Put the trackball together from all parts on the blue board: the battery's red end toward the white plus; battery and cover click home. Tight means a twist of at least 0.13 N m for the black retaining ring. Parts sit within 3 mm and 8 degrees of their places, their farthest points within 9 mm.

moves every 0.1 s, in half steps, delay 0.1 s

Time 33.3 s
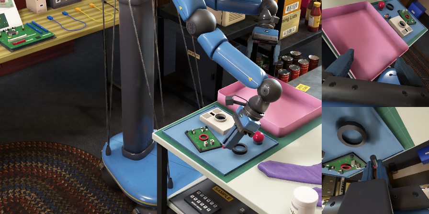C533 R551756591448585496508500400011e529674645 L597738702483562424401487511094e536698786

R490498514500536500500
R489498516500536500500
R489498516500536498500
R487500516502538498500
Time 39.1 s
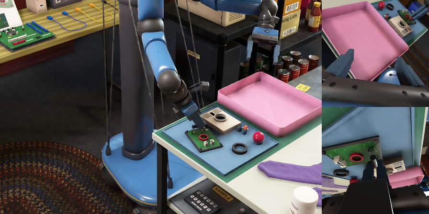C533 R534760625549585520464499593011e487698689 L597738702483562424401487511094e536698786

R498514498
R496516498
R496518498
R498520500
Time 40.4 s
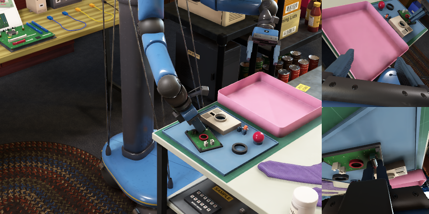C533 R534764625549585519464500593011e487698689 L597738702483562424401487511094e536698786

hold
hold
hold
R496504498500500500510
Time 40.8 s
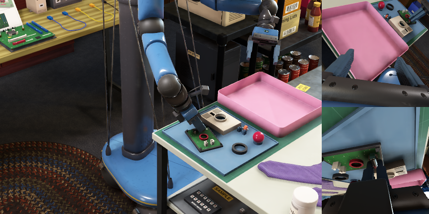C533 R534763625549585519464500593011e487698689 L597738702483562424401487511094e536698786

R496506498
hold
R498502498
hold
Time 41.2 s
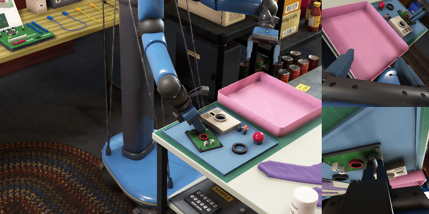C533 R534764625549585519464500593020e487698689 L597738702483562424401487511094e536698786

hold
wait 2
R498482500500498502500
R504462500498496506506
R516464501494490514500
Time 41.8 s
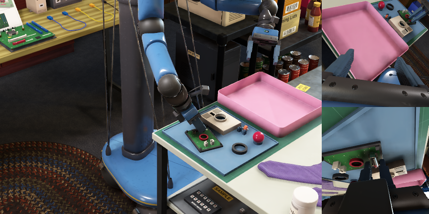C533 R534760625548586519463500593021e487698689 L597738702483562424401487511094e536698786

R528476501489484524500
R532486499487482528500
R534492499485482528500
R534494497483482527500
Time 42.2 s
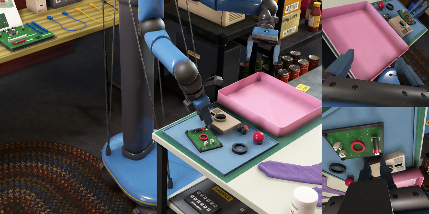C533 R541755625529594516453500588027e488698687 L597738702483562424401487511094e536698786

R534496499483480527500
R534498501483480525500
R534500501481482525500
R534502499479482525500
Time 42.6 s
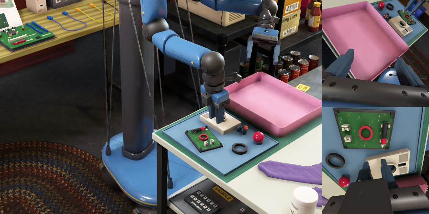C533 R549754625507600505440500580027e493698683 L597738702483562424401487511094e536698786

R532502499479482523500
R534502499479480523500
R534502501477480523500
R534502499477482521500
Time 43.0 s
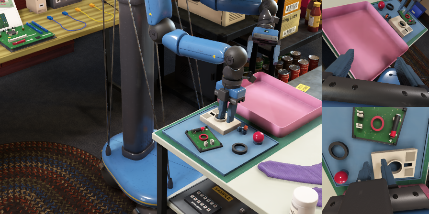C533 R557754625488599488429500570027e500697680 L597738702483562424401487511094e536698786

R532504499477482519500
R534506501475480519500
R534508501473480519500
R532510499473482517500
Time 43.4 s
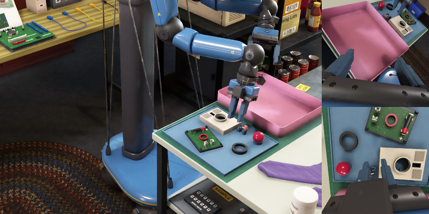C533 R565755625476591467419500559027e507695680 L597738702483562424401487511094e536698786

R530512499476484515500
R522520501482486511500
R516526501486488508500
R506530500
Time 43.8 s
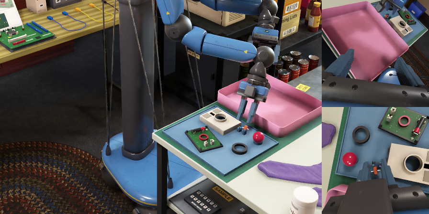C533 R571758626471581450413499549027e513694681 L597738702483562424401487511094e536698786

R500526500
R496516498
hold
R496502500500500500500
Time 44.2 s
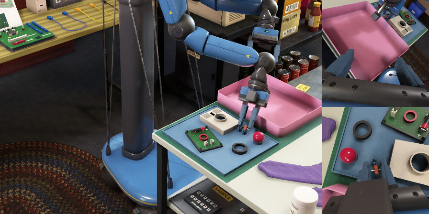C533 R572762625471580448412500548027e514693680 L597738702483562424401487511094e536698786

hold
R496502500500500500473
hold
hold
R498500498500498500500
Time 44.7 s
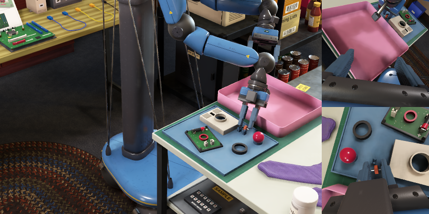C533 R572763626471580447412500548025e514693680 L597738702483562424401487511094e536698786

hold
R496502500500500500500
R496502500
hold
hold
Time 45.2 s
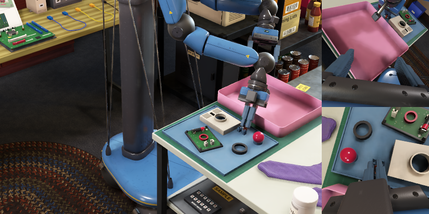C533 R572762626471580447412500548008e514693680 L597738702483562424401487511094e536698786

hold
hold
R496500500
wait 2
R496482498
R494462496500496500500
R480460487500486500500
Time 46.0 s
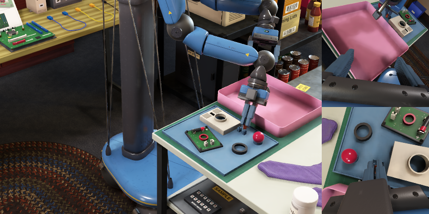C533 R571757625473580446411500545008e512694681 L597738702483562424401487511094e536698786

R465468475500474500500
R455480469500468500500
R453490466498468500500
R453496466498466500500
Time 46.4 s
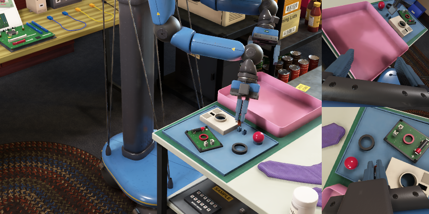C533 R563753619484580442403500526008e498697685 L597738702483562424401487511094e536698786

R455498467500466500500
R455500469500466500500
R455502469500466500500
R455502467498466500500
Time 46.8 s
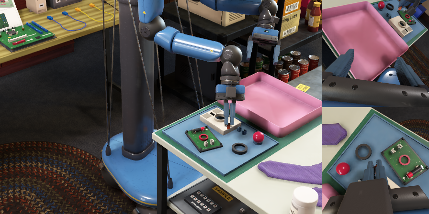C533 R553752612502580440400500496008e485698691 L597738702483562424401487511094e536698786

R455504467498466500500
R457508469500466500500
R459508471500468500500
R465508475500474500500
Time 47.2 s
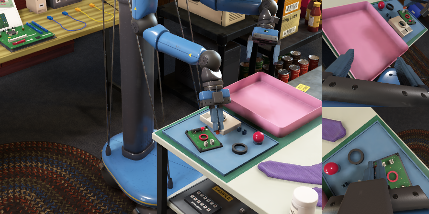C533 R544753605517580442404500472008e480698697 L597738702483562424401487511094e536698786

R471512479500480500500
R478516485500484500500
R484516491500490500500
R490510496
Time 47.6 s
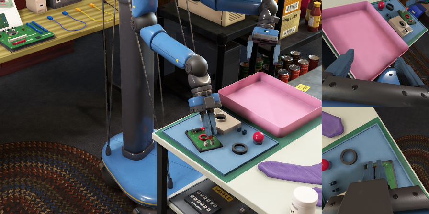C533 R540755603523580444407500463008e480697699 L597738702483562424401487511094e536698786

hold
hold
R498512498
R498522498502498500500
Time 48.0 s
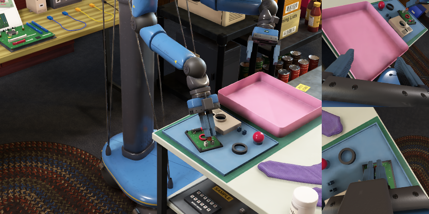C533 R540757602522580444407500463008e480697699 L597738702483562424401487511094e536698786

R498520498
R498514498
R498512498
R496508498500500500510
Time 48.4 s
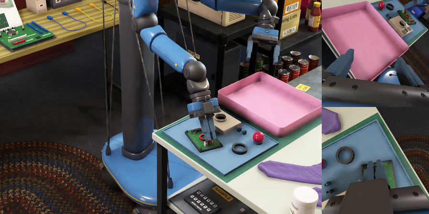C533 R540760602523580445407500462008e481698698 L597738702483562424401487511094e536698786

R496504498
hold
hold
hold
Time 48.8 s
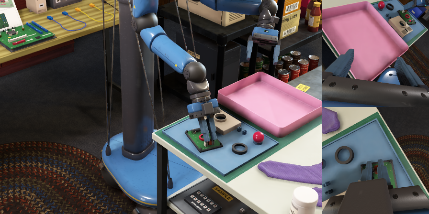C533 R540760602523580445407500462018e481698698 L597738702483562424401487511094e536698786

hold
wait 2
R498482500
R506460500500502500539
R534452505500504500500
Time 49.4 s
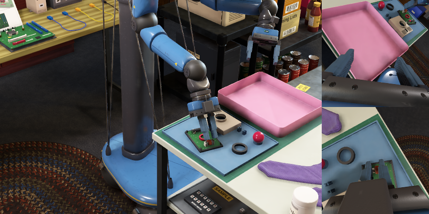C533 R541755602522580444407500463018e481698699 L597738702483562424401487511094e536698786

R564456508500506500500
R586472511498508498500
R598488513498508498500
R602500513498508500500
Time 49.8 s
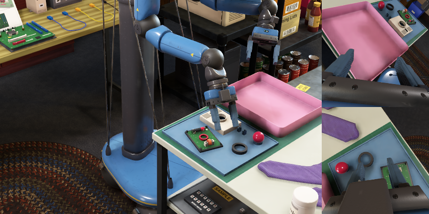C533 R562748605519579442405500469057e486698691 L597738702483562424401487511094e536698786

R598508513498510500500
R588524513500508498500
R576538512500506498500
R546548507500504498500
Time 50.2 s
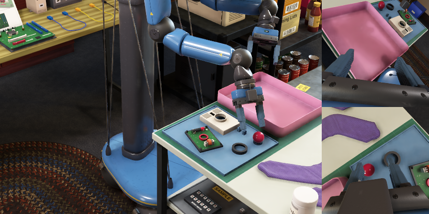C533 R580753608515578440403500475057e500697682 L597738702483562424401487511094e536698786

R518552503
R502546500
R496530500
R496514500
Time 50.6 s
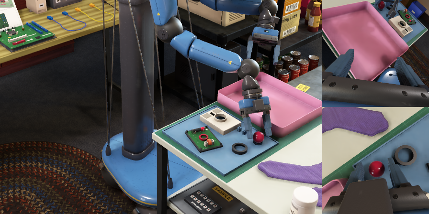C533 R582763609516578440403500475057e503696680 L597738702483562424401487511094e536698786

hold
R498502498
hold
R496502498500500500460
R496502498500500500460
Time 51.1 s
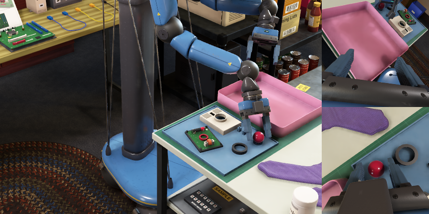C533 R582763608516578440403500475057e504696680 L597738702483562424401487511094e536698786

R496504498500502500460
hold
R498502500500500500460
R498502500500500500461
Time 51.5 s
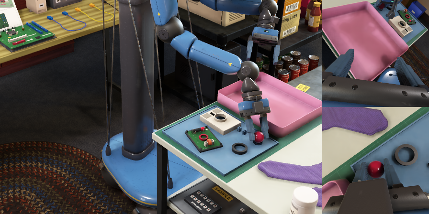C533 R582763608515578440403500476037e504696680 L597738702483562424401487511094e536698786

hold
hold
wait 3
R490482500
R478462501500506500500
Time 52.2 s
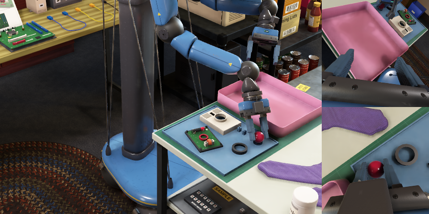C533 R582762608515578440403500476037e503696681 L597738702483562424401487511094e536698786

R446462502502516500500
R412472503502526500500
R392486505500534500500
R388496506500536500500
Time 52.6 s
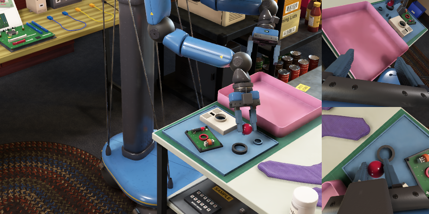C533 R565755610504579439400500494037e493698686 L597738702483562424401487511094e536698786

R388500504502534500500
R394504505502532500500
R410506503502528500500
R426506504500524500500
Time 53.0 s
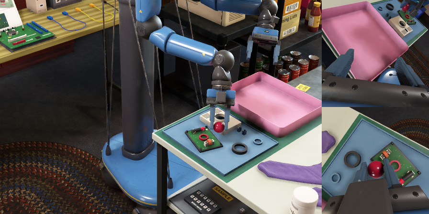C533 R543755611490580441402501518037e483698693 L597738702483562424401487511094e536698786

R446508502500518500500
R464512501502510500500
R482508499
R492504500500502500500
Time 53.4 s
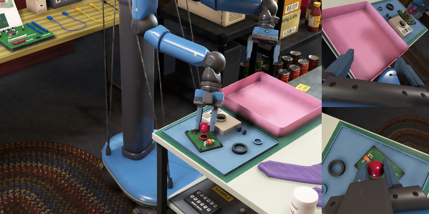C533 R535756612485580442404501526037e481698695 L597738702483562424401487511094e536698786

hold
hold
R498514500500500502500
R500524500
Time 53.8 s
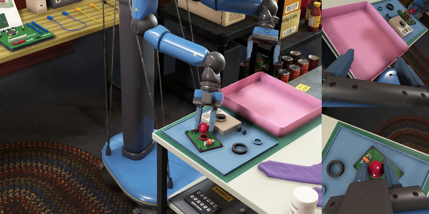C533 R535757612484580442404500527037e481698695 L597738702483562424401487511094e536698786

R500522500
R498516498
R498512498
R496508498500500500511
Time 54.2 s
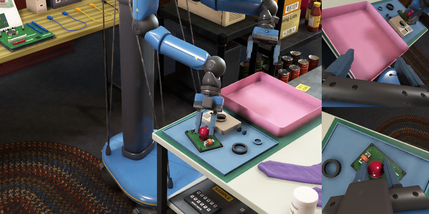C533 R535761612483580442404500527037e482698694 L597738702483562424401487511094e536698786

hold
hold
R498502500
hold
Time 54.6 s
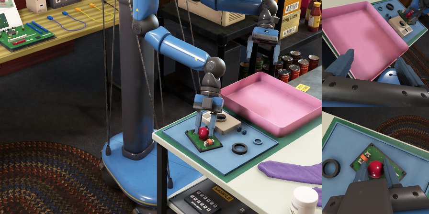C533 R535761612483580442404500527048e482698694 L597738702483562424401487511094e536698786

hold
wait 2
R498484498
R500464502
R511460524500508500500
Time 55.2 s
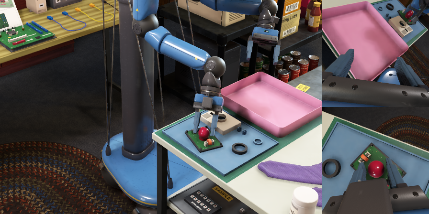C533 R535758612483580442404500527048e481698694 L597738702483562424401487511094e536698786

R526466549500516500516
R540480565500520500500
R548496576500524500500
R546508573500524500500
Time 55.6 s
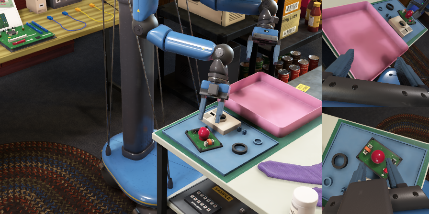C533 R542752624476580444408500538060e484698691 L597738702483562424401487511094e536698786

R540518565500522498500
R527530547502516498500
R515538528502510500500
R506536512
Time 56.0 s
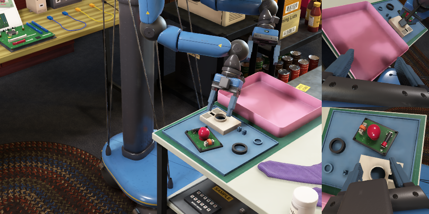C533 R550756636469580448414500551064e491698689 L597738702483562424401487511094e536698786

R500528504
R498514500
hold
R496502498
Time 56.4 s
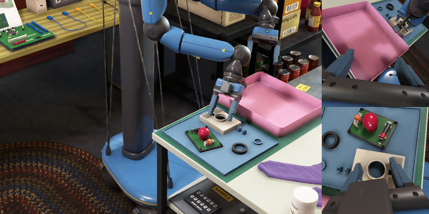C533 R551761637468580449415500552064e492698688 L597738702483562424401487511094e536698786

hold
R498502498500500500460
R498504498500500498460
R498504498500500498460
hold
R498504498500500500460
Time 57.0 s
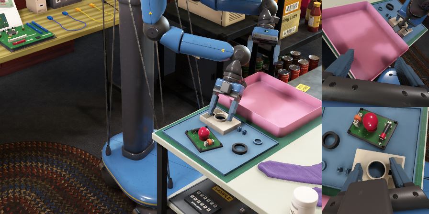C533 R551761637468580449415500552055e492698688 L597738702483562424401487511094e536698786

R498504498500500500460
R498504498500500500490
R498504498500500500490
R498504498500500500490
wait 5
R496480498500498500500
R496458496500494500500
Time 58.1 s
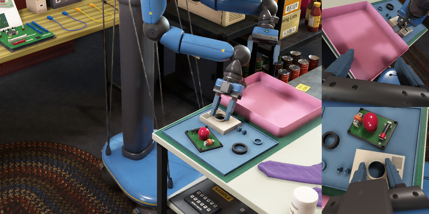C533 R551760637469580449415500552045e491698689 L597738702483562424401487511094e536698786

R494452494500482500500
R490458492500470500500
R490468490500464500500
R490480488500464500500
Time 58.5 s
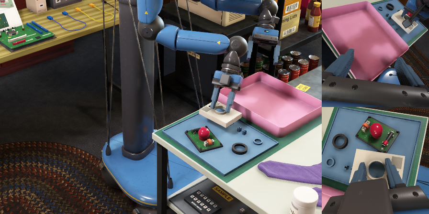C533 R550749636480580444406500534045e483698691 L597738702483562424401487511094e536698786

R490486488500464500500
R492490488500462498500
R492492490500462498500
R490494490498462500500
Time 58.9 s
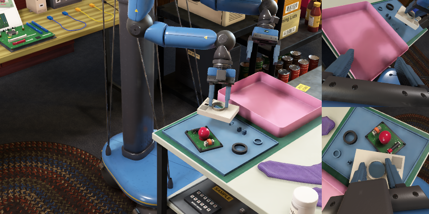C533 R549747634495580441400500509045e473697695 L597738702483562424401487511094e536698786

R490494490498462500500
R490496488500464500500
R490498488500464500500
R490498488500462500500
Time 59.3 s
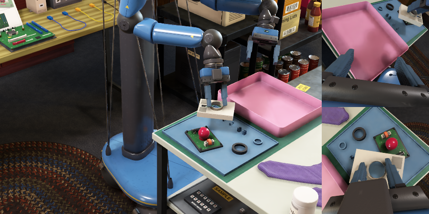C533 R547745632512580441402500481045e465695701 L597738702483562424401487511094e536698786

R490498488500462500500
R490498488500462500500
R490500488500462500500
R490500488500462500500
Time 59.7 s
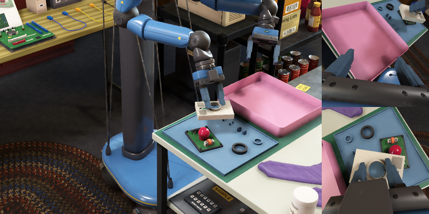C533 R546744629528580447412500453045e464693709 L597738702483562424401487511094e536698786

R490502488500462500500
R490502490500464500500
R492502492500476500500
R494504496500490500500
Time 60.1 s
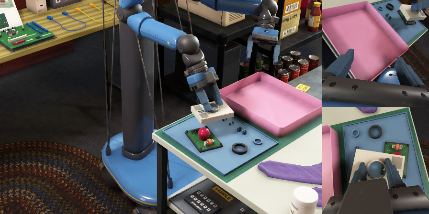C533 R545744627542580456427501432045e468693714 L597738702483562424401487511094e536698786

hold
hold
R496502498
hold
R498502496500498500500
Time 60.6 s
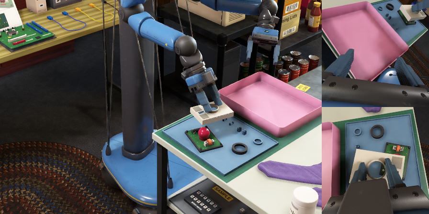C533 R545744627542580457428500430045e468693714 L597738702483562424401487511094e536698786

R510502488500492500500
R521504479500486500500
R525504473500478500500
R523504471502470502500
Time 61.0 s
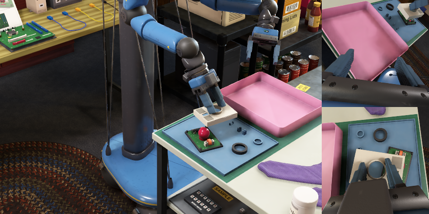C533 R550744623548580463439500421045e473695710 L597738702483562424401487511094e536698786

R515504474502466500500
R507504478500464500500
R501504482500464500500
R496502486500464500500
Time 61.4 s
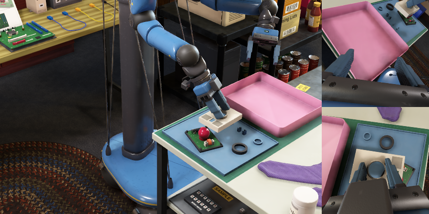C533 R552745619556580478462500407045e480697703 L597738702483562424401487511094e536698786

R494504488500464500500
R490504490500464500500
R488504492500464500500
R484504491500464500500
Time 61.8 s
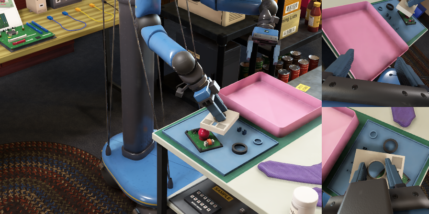C533 R551745617560580492486500401045e485698695 L597738702483562424401487511094e536698786

R482504493500464500500
R482504495500464500500
R480504495500464500500
R478504497500466502500
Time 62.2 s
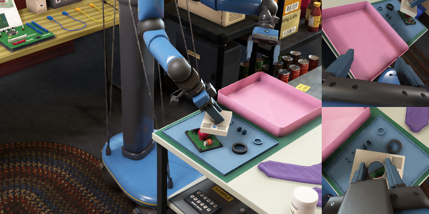C533 R547745616559580510517500401045e488698686 L597738702483562424401487511094e536698786

R478504497500466502500
R478506497500464500500
R476506497502464500500
R476506499502464500500
